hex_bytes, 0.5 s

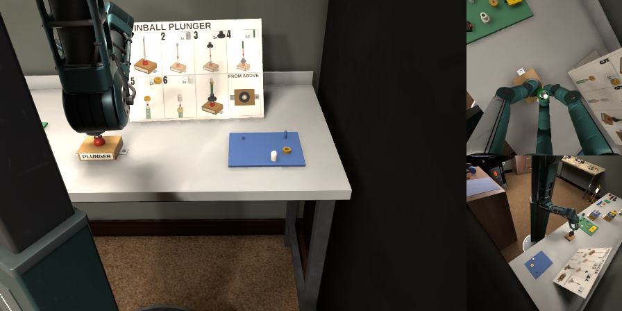R -370 416 851, -24 86 44, 87 0 49, 8, tips 0 -22 156, 6 3 154, -7 4 154. Base. Camera 585, -1 58 81, 100 2 0

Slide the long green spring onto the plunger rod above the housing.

79B7FD8AE800800800FF0800800800800800800800800800800800800
